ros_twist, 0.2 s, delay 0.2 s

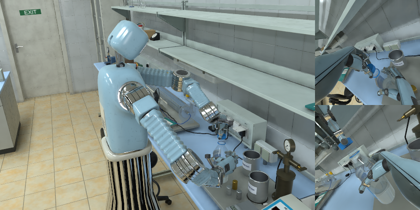R 446 -124 134, -6 96 -28, 100 7 0, 85, tips 16 36 128, 25 136 127, 6 139 127, -11 139 122, -27 135 106. L 446 -132 266, 0 0 -100, -72 -70 0, 32, tips 17 -66 127, 25 -115 128, 6 -114 128, -11 -106 122, -27 -109 106. Camera -242 -1197 927, 30 88 -37, 94 -35 -5

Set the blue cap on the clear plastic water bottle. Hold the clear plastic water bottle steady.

right_twist: {linear: {x: 0.000, y: 0.000, z: 0.000}, angular: {x: 0.00, y: 0.00, z: 0.00}}
right_gripper: {position: 0.070}
right_thumb: {thumb_x: 0.000, thumb_y: 0.000, thumb_z: 0.000}
right_index: {index_x: 0.000, index_y: 0.000, index_z: 0.000}
right_middle: {middle_x: 0.000, middle_y: 0.000, middle_z: 0.000}
right_ring: {ring_x: 0.000, ring_y: 0.000, ring_z: 0.000}
right_little: {little_x: 0.000, little_y: 0.000, little_z: 0.000}
left_twist: {linear: {x: 0.002, y: -0.001, z: -0.033}, angular: {x: 0.00, y: 0.00, z: 0.00}}
left_gripper: {position: 0.017}
left_thumb: {thumb_x: 0.000, thumb_y: 0.000, thumb_z: 0.000}
left_index: {index_x: 0.000, index_y: 0.000, index_z: 0.000}
left_middle: {middle_x: 0.000, middle_y: 0.000, middle_z: 0.000}
left_ring: {ring_x: 0.000, ring_y: 0.000, ring_z: 0.000}
left_little: {little_x: 0.000, little_y: 0.000, little_z: 0.000}
